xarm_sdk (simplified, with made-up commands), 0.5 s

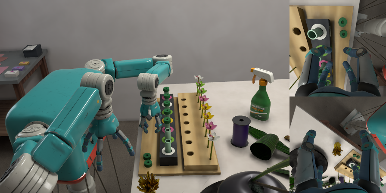R 271 -261 310, 0 0 -100, 0 100 0, 126, tips 0 -73 123, 72 0 123, 0 72 123, -72 0 123. L 322 106 144, 0 0 -100, -59 -81 0, 43, tips 0 28 123, 28 0 123, 0 -28 123, -28 0 123. Base. Camera 562 -931 869, -21 85 -47, 98 20 -7
right.set_servo_cartesian([270.7, -260.9, 309.9, 180.0, -0.2, 180.0])
right.set_gripper_position(850)
right.move_thumb(0.0, -72.6, 123.2)
right.move_index(72.4, 0.0, 123.3)
right.move_middle(0.0, 72.4, 123.3)
right.move_ring(-72.4, 0.0, 123.3)
left.set_servo_cartesian([322.5, 106.2, 143.5, -180.0, 0.3, -35.9])
left.set_gripper_position(290)
left.move_thumb(0.0, 28.0, 123.1)
left.move_index(28.5, 0.0, 123.0)
left.move_middle(0.0, -28.4, 122.8)
left.move_ring(-28.2, 0.0, 123.1)
base.move(0.0, 0.0, 0.0)

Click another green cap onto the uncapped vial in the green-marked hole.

right.set_servo_cartesian([270.4, -260.9, 309.8, 180.0, -0.2, 180.0])
left.set_servo_cartesian([304.0, 65.9, 62.6, -180.4, 0.6, -36.0])
left.set_gripper_position(293)
left.move_thumb(0.0, 28.1, 123.1)
left.move_index(29.1, 0.0, 123.0)
left.move_middle(0.0, -28.5, 122.8)
left.move_ring(-28.0, 0.0, 123.2)
